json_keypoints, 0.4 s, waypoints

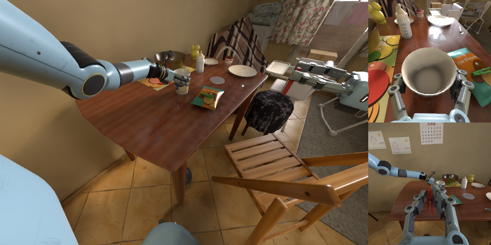R 551 44 282, 0 100 1, 100 0 -1, 14. L 661 506 78, 86 -16 -49, -18 -98 1, 88. Camera 135 53 424, 54 46 -71, 65 -76 0
{"right": {"points": [551.0, -75.5, 281.3, 534.4, 44.5, 282.4, 568.1, 44.4, 282.1]}, "left": {"points": [558.6, 525.1, 137.1, 651.8, 453.0, 78.5, 671.0, 559.2, 77.7]}}

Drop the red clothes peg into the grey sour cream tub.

{"right": {"points": [551.0, -75.6, 281.3, 541.3, 44.4, 282.3, 561.5, 44.4, 282.2]}, "left": {"points": [558.2, 523.9, 146.5, 652.4, 457.4, 87.8, 669.5, 552.5, 87.2]}}
